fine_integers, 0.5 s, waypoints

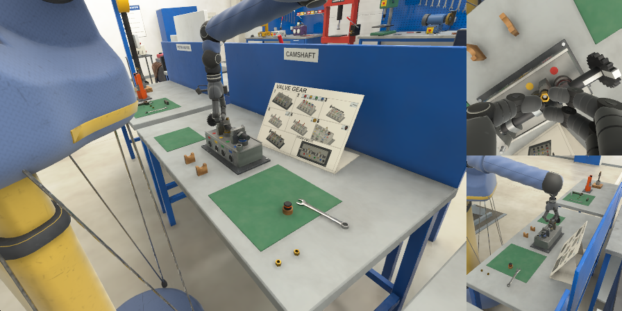R 637 -86 151, 0 0 -100, 92 40 0, 4, tips 0 -15 158, 15 15 161, -15 9 159. Camera -251 -681 539, 75 46 -47, 48 -87 -10
63715,-8618,15119,-17161,-26305,19,442,0,-1491,15824,1517,1457,16080,-1517,945,15913

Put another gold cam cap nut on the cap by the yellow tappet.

63681,-8850,15098,-18874,-25205,9,943,0,-1762,15817,1517,1592,16050,-1517,1236,15915
